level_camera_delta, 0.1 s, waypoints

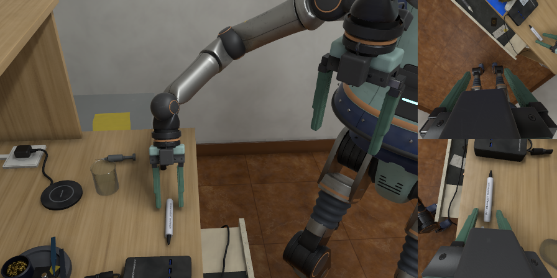R -94 678 655, 4 87 -49, -100 1 -6, 42. L 201 336 465, 0 100 0, -75 0 66, 80. Camera 697, 0 60 80, 100 0 0

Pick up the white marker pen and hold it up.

R500504498500500500500
